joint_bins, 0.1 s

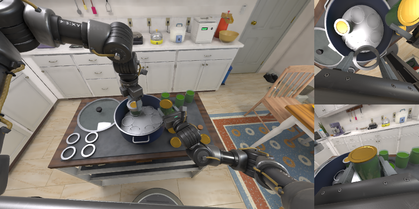R joints 36 24 -81 123 51 -52 -166, 538 -26 214, 88 42 -21, 43 -90 1, 68. L joints 117 16 -114 105 -68 21 129, 504 130 282, 0 0 -100, -75 -66 0, 72. Torso joints 810. Camera 130 5 685, 68 3 -73, 4 -100 0

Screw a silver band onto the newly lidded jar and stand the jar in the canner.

128 127 128 128 129 128 127 136 127 120 132 119 125 131 142 145 128
